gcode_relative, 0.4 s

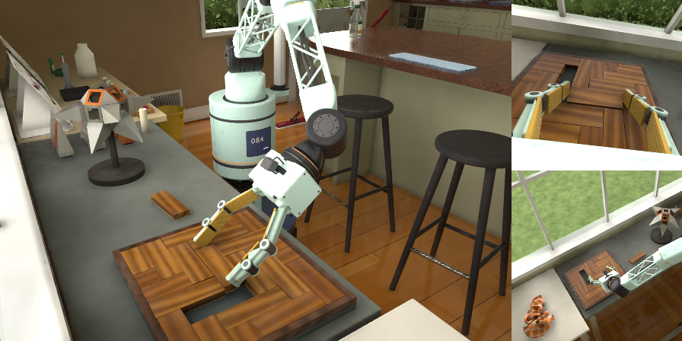R 931 -596 52, 0 -80 -61, -100 0 0, 133. Base. Camera 1561 -887 581, -77 47 -44, 53 85 -2

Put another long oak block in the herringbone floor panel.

G91 G1 X-0.1 Y-0.2 Z-1.1 A-0.1 B0.1 C-0.1 S148.7
